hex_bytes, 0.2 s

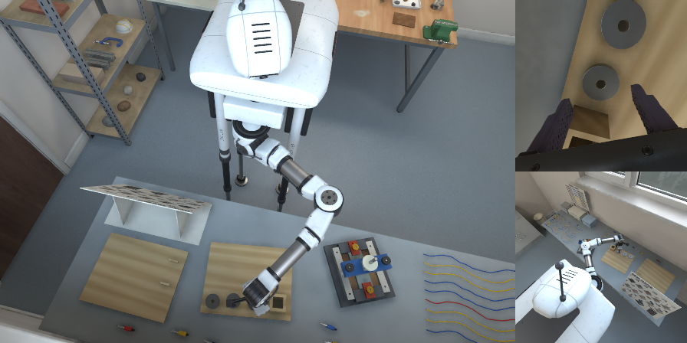R 27 1211 137, 1 100 1, -47 0 88, 70. Base. Camera 1284, 3 87 49, 100 -3 0

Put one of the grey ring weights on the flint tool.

8187FE89A8008008005D5800800800
